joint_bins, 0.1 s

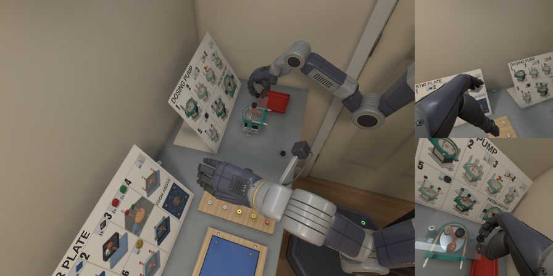R joints 7 25 -1 91 -4 -79 8, 563 -259 934, -1 1 -100, 97 -24 -1, 22, tips 15 29 125, 24 65 126, 7 65 125, -10 41 63, -22 40 58. L joints 12 25 6 116 31 -88 9, 523 194 1107, 30 -47 -83, -95 -11 -29, 96, tips 15 12 123, 21 -106 124, 4 -106 125, -13 -107 122, -28 -104 102. Torso joints 654. Base. Camera 416 454 1635, 30 -51 -81, -92 -38 -9

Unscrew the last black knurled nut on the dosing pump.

116 134 128 118 100 114 175 58 128 128 128 128 128 128 128 128 128 128 128 129 128 128 128 128 128 128 128 128 128 128 255 128 128 128 128 128 128 128 128 128 128 128 128 128 128 128 128 128 128 128
